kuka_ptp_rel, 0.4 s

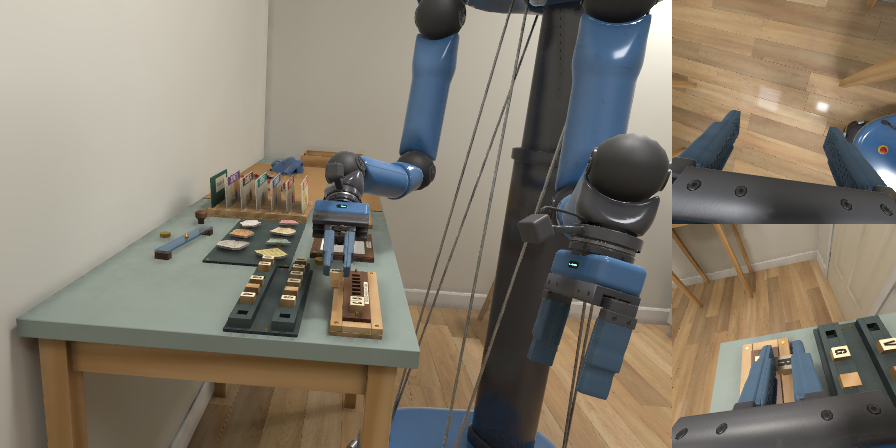R joints -26 2 99 32 -55 141, 507 102 88, 44 70 -57, 85 -53 0, 21. L joints 39 3 113 7 -98 114, 429 460 86, 31 9 -95, -45 -87 -23, 94. Torso joints 707. Base. Camera 896 736 348, -50 -83 -25, -86 50 7

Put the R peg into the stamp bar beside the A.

R: PTP_REL {A1 -3.69, A2 -3.74, A3 0.69, A4 -1.80, A5 4.46, A6 1.96}
R: GRIP(0.0)
L: PTP_REL {A1 -0.05, A2 0.08, A3 -0.15, A4 -0.04, A5 0.04, A6 0.03}
